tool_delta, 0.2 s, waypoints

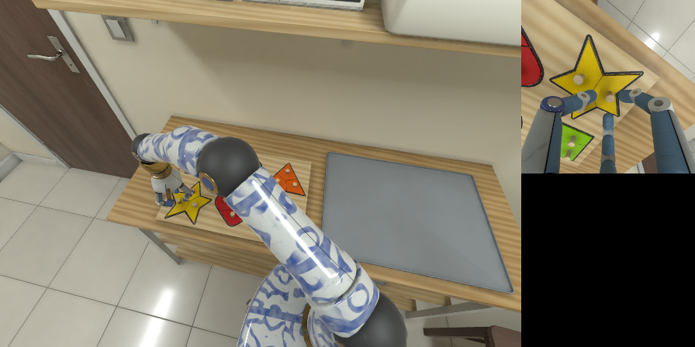R -283 703 391, 1 100 -1, -99 1 17, 38, tips 0 -27 146, 23 13 146, -24 14 146. Base. Camera 1526, 0 82 57, 100 0 0

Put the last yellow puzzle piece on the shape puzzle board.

R512483449500500500521t500490500i509506500m491505500 B500500500
